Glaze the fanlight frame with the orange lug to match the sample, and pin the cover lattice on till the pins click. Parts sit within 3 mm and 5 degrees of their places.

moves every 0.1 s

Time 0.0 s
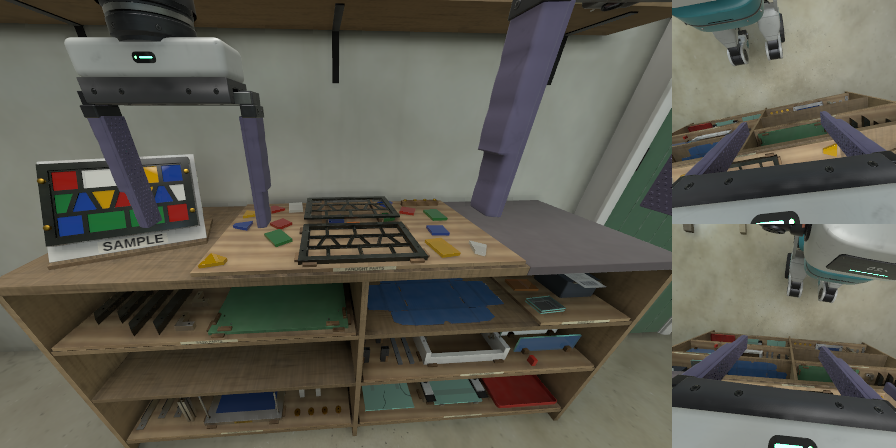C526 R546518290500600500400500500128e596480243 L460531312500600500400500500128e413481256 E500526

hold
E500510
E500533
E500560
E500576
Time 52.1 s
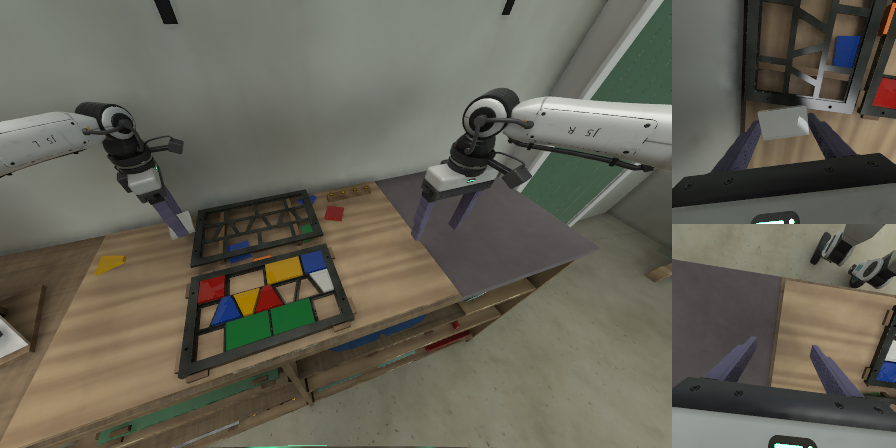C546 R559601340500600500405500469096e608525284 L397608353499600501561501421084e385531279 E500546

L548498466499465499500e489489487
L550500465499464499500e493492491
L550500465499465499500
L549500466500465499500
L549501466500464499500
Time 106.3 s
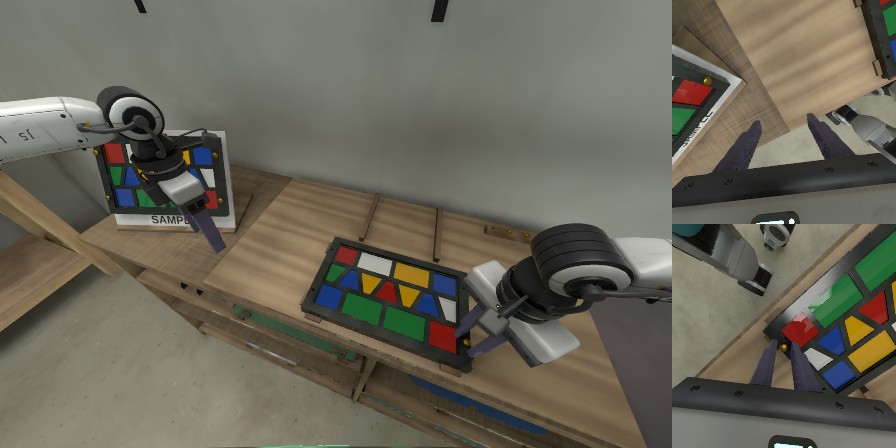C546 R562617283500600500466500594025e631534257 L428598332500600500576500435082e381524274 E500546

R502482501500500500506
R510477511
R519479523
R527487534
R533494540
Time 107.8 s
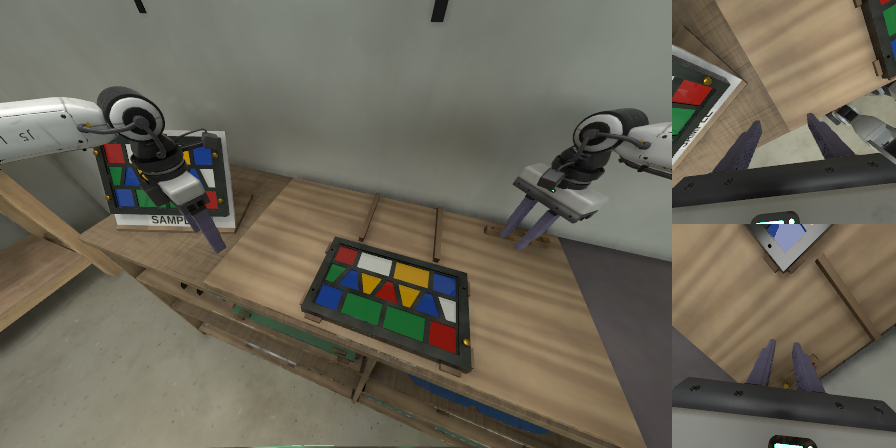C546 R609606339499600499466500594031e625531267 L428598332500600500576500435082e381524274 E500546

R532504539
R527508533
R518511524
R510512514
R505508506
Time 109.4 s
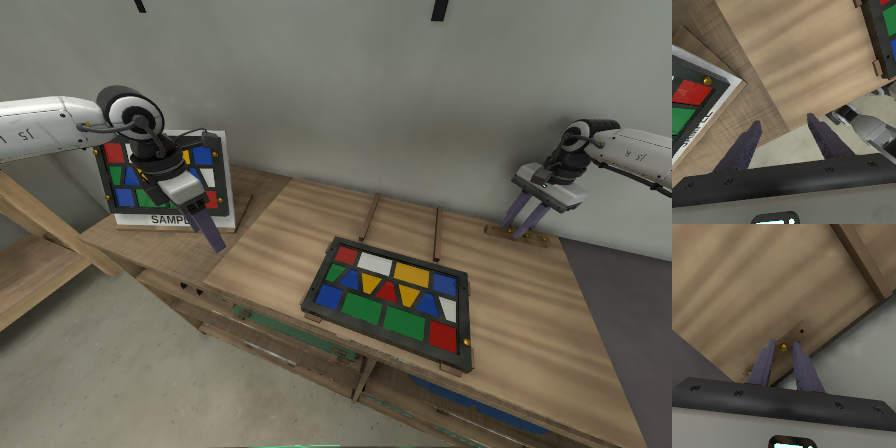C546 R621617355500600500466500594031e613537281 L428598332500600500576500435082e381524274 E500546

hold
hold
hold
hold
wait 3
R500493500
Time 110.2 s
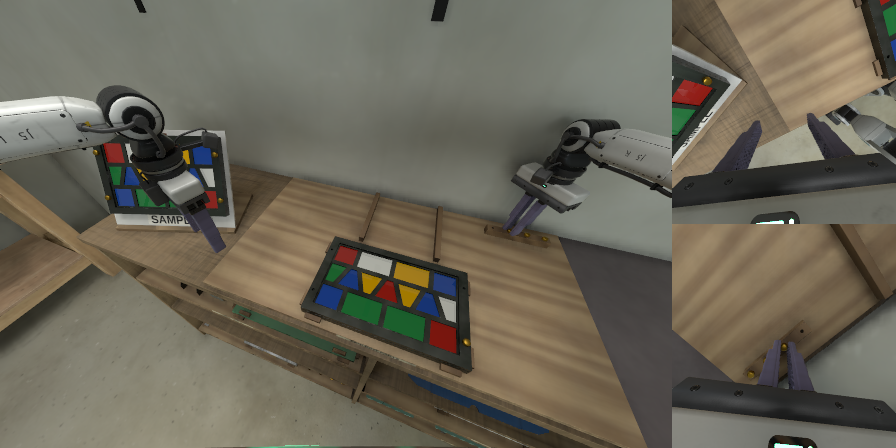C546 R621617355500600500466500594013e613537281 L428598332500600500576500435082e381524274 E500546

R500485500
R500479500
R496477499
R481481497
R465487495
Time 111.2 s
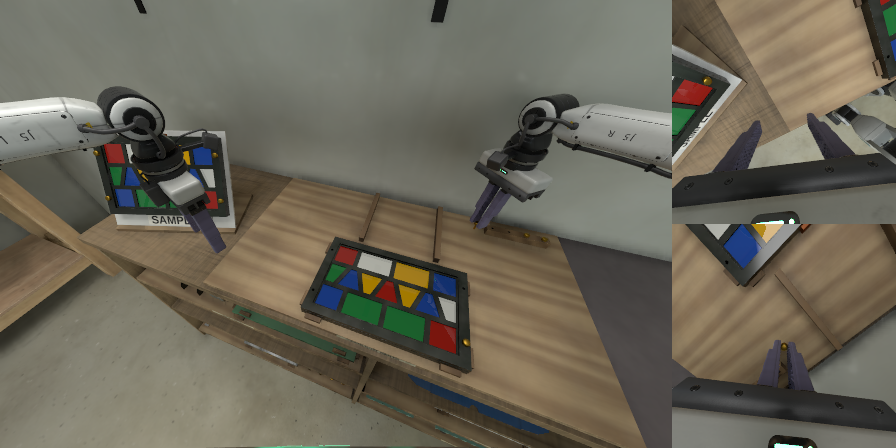C546 R589605350501600500466500594013e613529280 L428598332500600500576500435082e381524274 E500546

R442500492
R441500492
R442500492
R442500492e476496517
R442500493e471493518
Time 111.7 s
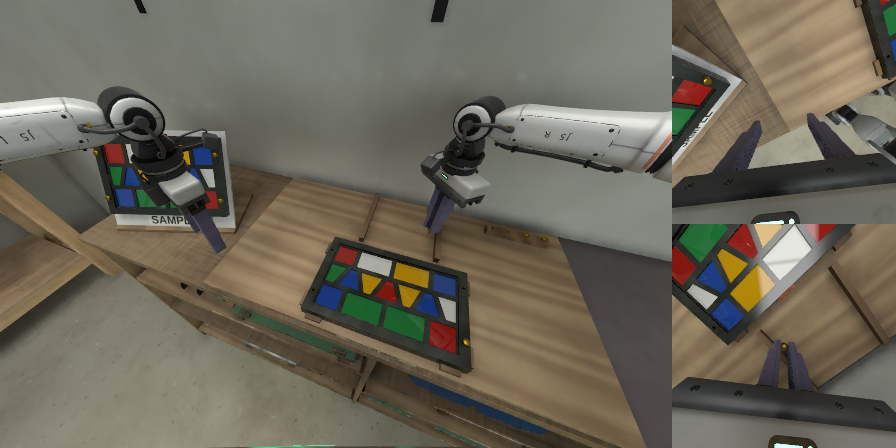C546 R557605346501600500466500594013e603527288 L428598332500600500576500435082e381524274 E500546

R442500493e469497518
R443500492e468500517
R442500492e465500516
R442500492e461499515
R442500492
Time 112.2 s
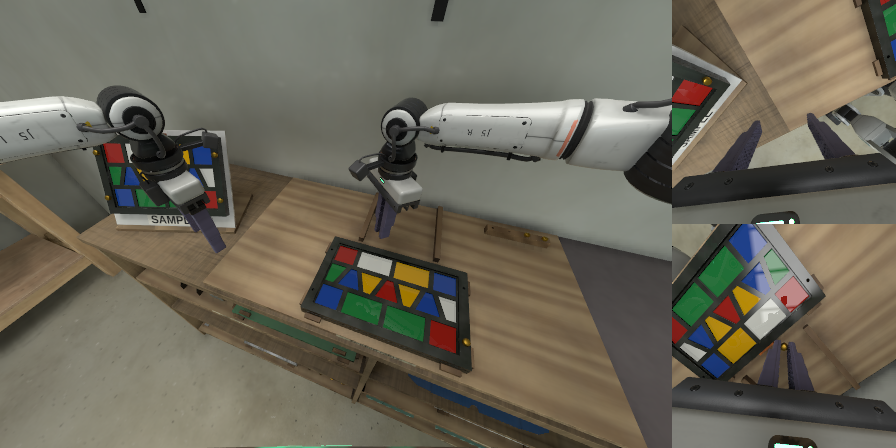C546 R525605342501600500466500594013e584526297 L428598332500600500576500435082e381524274 E500546

R444500493
R449503493
R456507494
R469510496
R483510498
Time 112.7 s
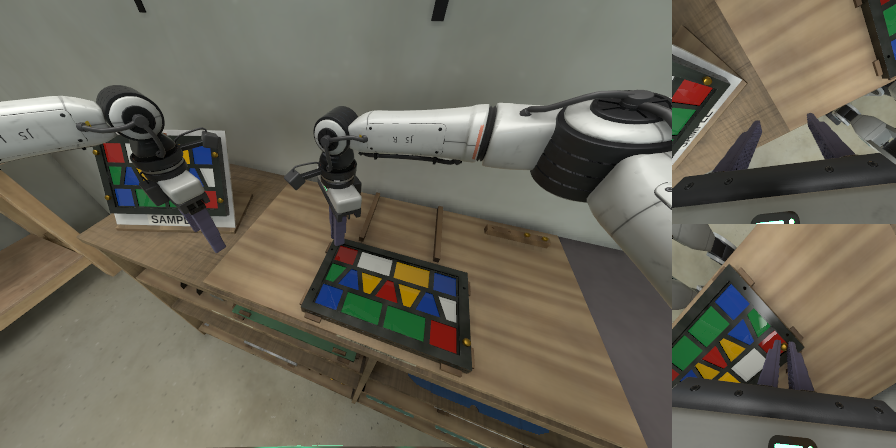C546 R500608338501600500466500594013e564528301 L428598332500600500576500435082e381524274 E500546

R493506500
R498502500
hold
hold
R500503501
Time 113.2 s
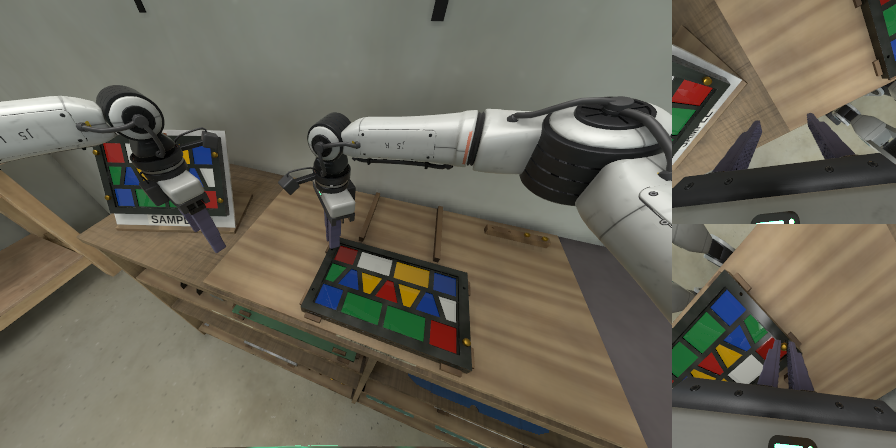C546 R498609338500600500466500594013e562529301 L428598332500600500576500435082e381524274 E500546

R499506501
R499508501
R500508500
R501508500
R500509500
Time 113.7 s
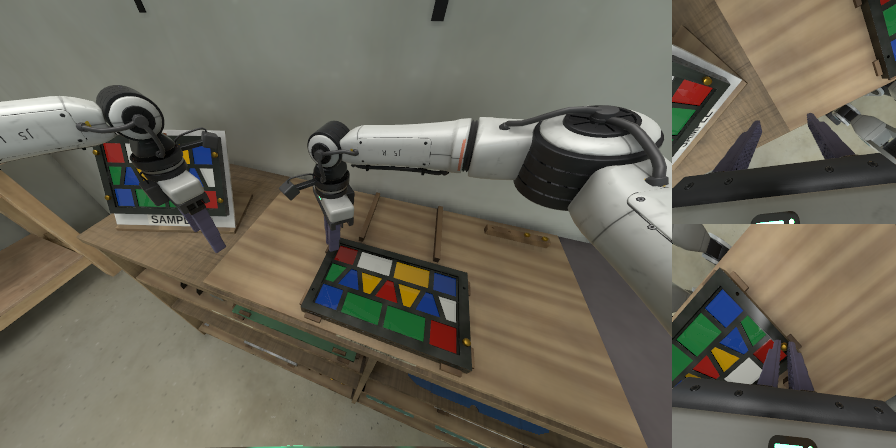C546 R498613339500600500466500594013e562531302 L428598332500600500576500435082e381524274 E500546

R500510500
R500511500
R501511500
R501513500
R501512500
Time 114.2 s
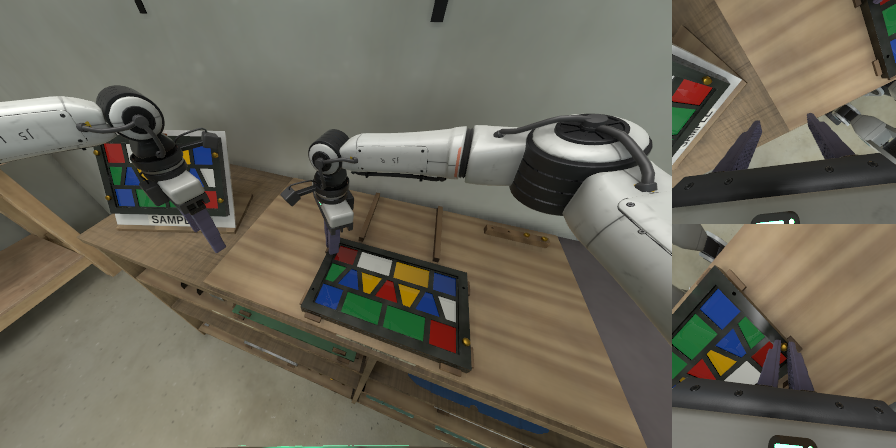C546 R497616339500600501466499594013e561533302 L428598332500600500576500435082e381524274 E500546

hold
R501505500
R501503500
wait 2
R501502500
R501501500500500500512
hold
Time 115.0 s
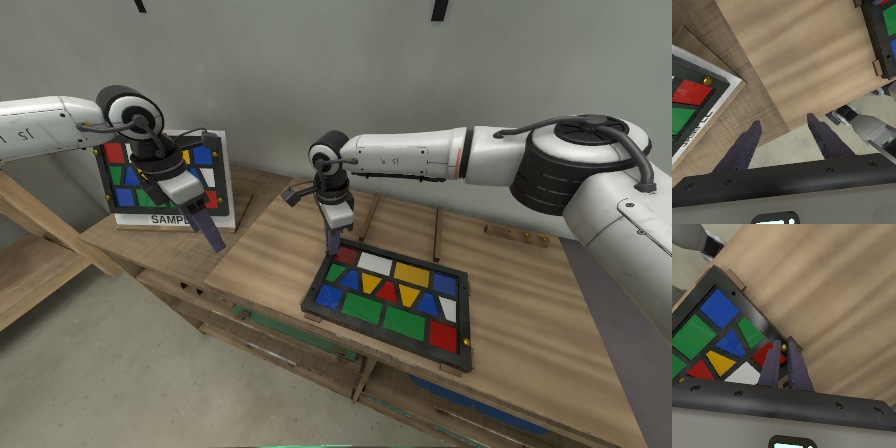C546 R497616339500600500466499594013e561533302 L428598332500600500576500435082e381524274 E500546

hold
hold
R500499500
R500491500
R502481501500500500506
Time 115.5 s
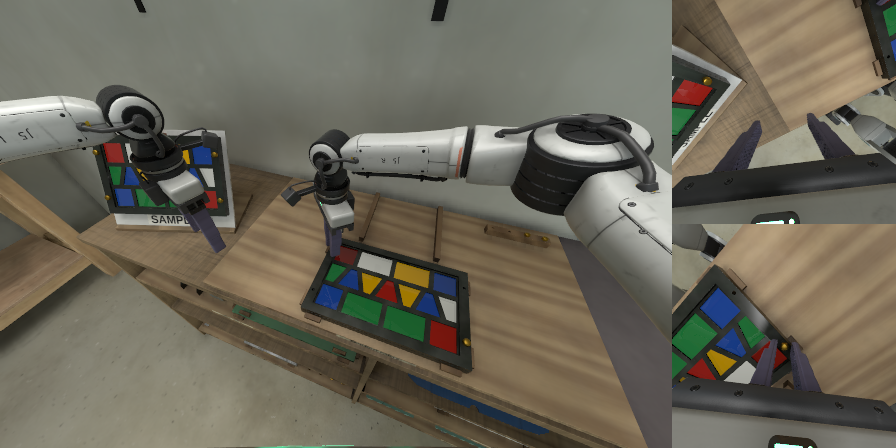C546 R498615338500600500466500594025e562532302 L428598332500600500576500435082e381524274 E500546

R516477502
R532479503
R546487504e539488494
R553494505
R556498506
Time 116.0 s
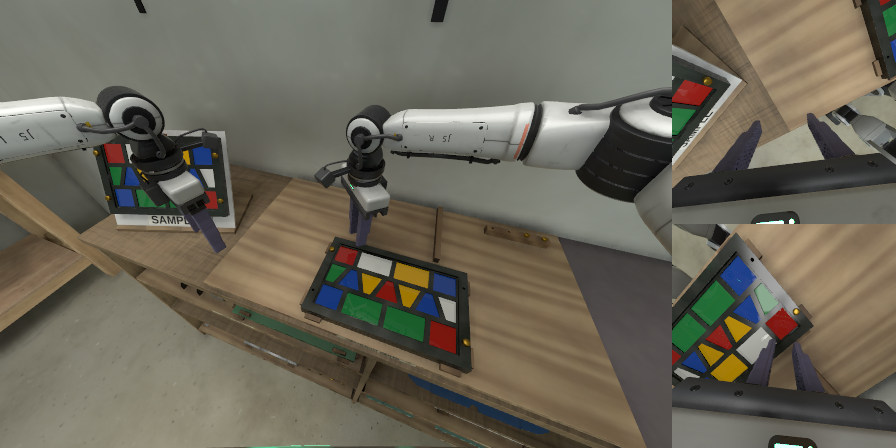C546 R516607340499600501466499594031e578527299 L428598332500600500576500435082e381524274 E500546

R557500505
R558501505
R558500505
R558500505
R557500505e529498482
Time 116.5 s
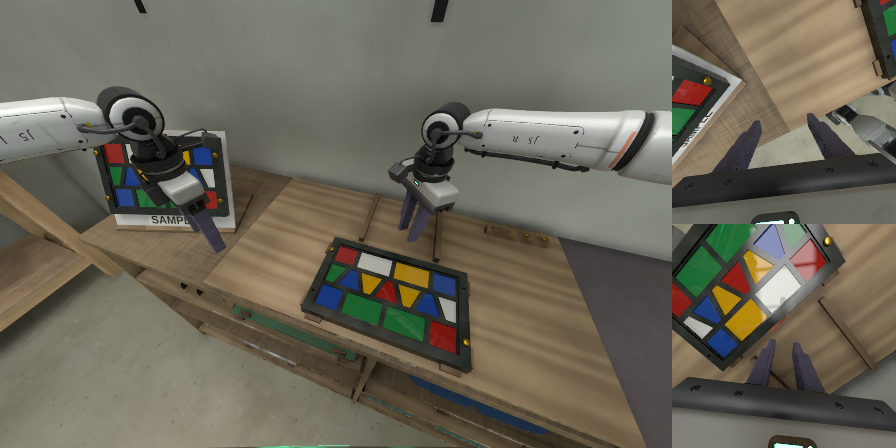C546 R548607343499600501466499594031e600527290 L428598332500600500576500435082e381524274 E500546

R557500506
R557499506
R558500505
R558501505
R558501505
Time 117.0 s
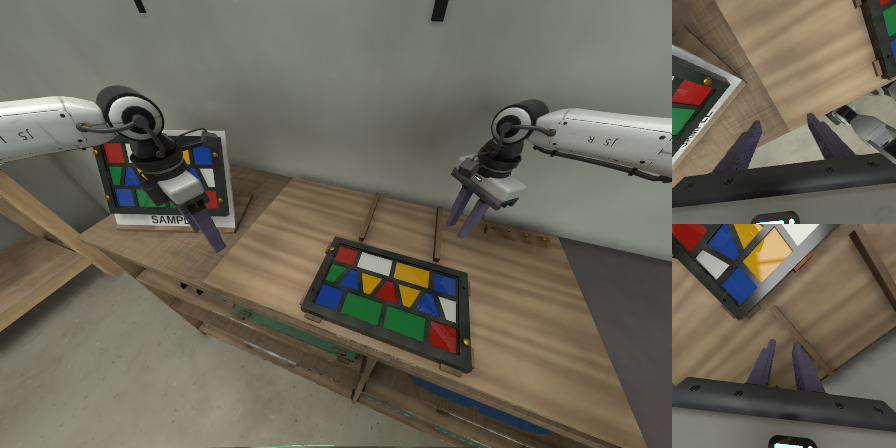C546 R579606346499600500466499594031e614528280 L428598332500600500576500435082e381524274 E500546

R557500506
R557499506500500499500
R557500505
R557501505e504501495
R555501505
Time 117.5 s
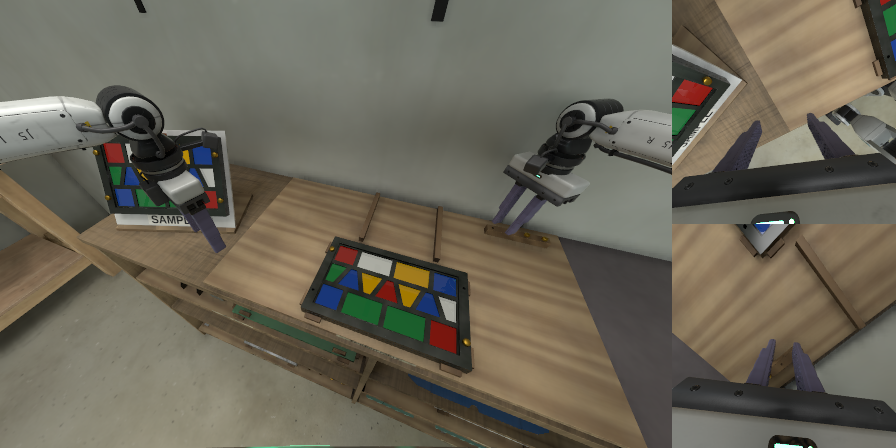C546 R611606349499600500466500594031e619531275 L428598332500600500576500435082e381524274 E500546

R550503506
R543507504
R530510503
R517511502
R507507502
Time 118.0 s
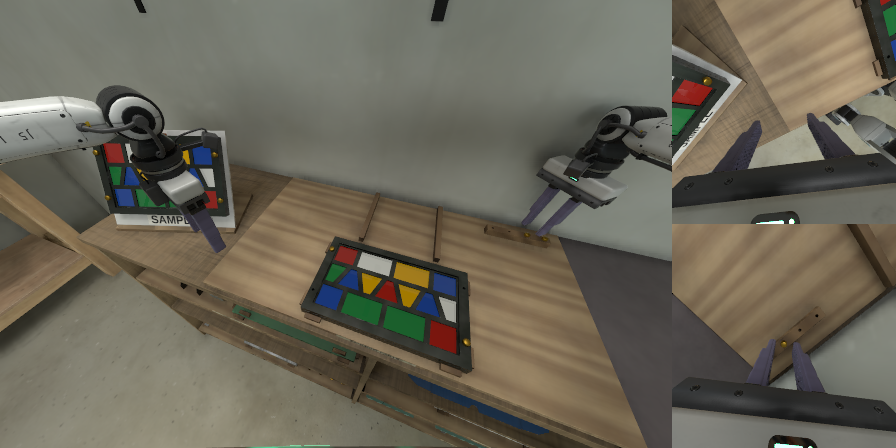C546 R631610351500600500466500594031e617534277 L428598332500600500576500435082e381524274 E500546

hold
hold
hold
R500506500
R500512501
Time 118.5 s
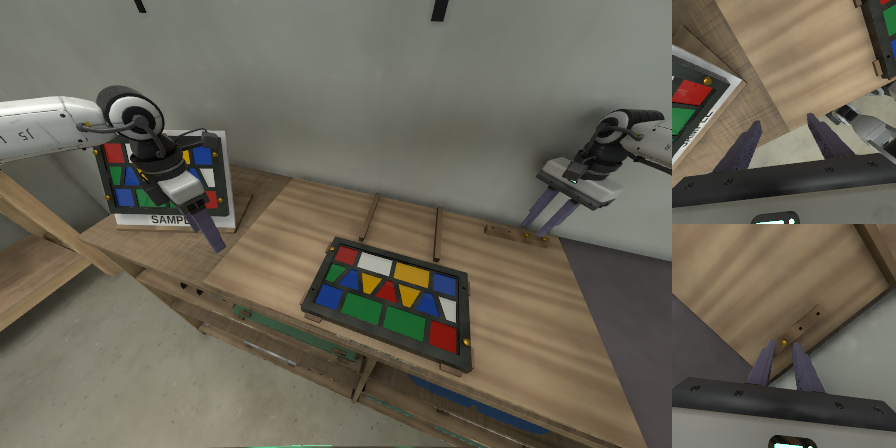C546 R631612351500600500466500594031e616535278 L428598332500600500576500435082e381524274 E500546

R499514501
R499513500
R500507500
hold
R500500500
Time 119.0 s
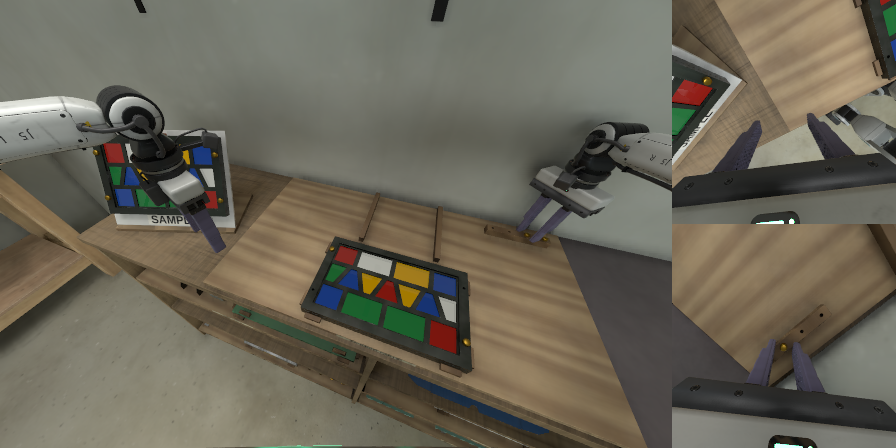C546 R631617351500600500466500594031e616537278 L428598332500600500576500435082e381524274 E500546

R500500500500500500470
hold
hold
hold
hold
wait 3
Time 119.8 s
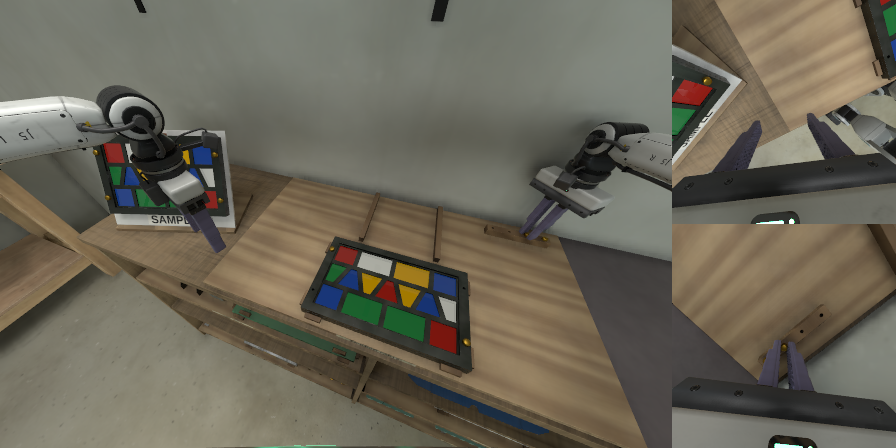C546 R631617351500600500466500594013e616537278 L428598332500600500576500435082e381524274 E500546

R500493500
R500485500
R500480500
R497479498
R486481490
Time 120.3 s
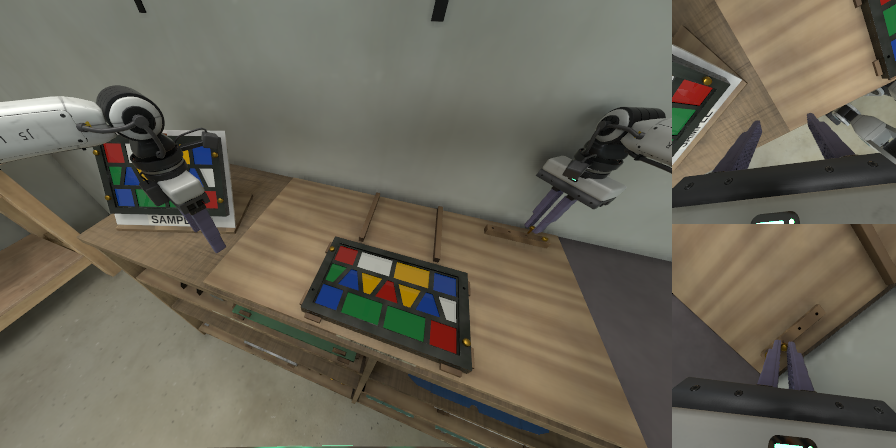C546 R631609351500600500466500594013e617534277 L428598332500600500576500435082e381524274 E500546

R473485481
R462492474
R456497469e517493475
R453500467
R452501467
